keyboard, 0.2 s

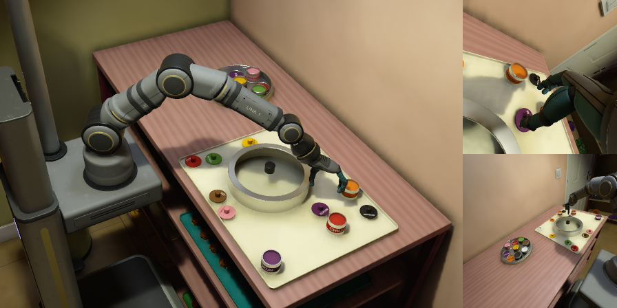R 311 1061 1048, 8 100 -3, 96 -8 -25, 63, tips 13 2 105, 18 77 106, 4 77 105. Base. Camera 1141, 3 67 74, 100 -5 0

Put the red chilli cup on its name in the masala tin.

> d13 f4 s41 e1 l1
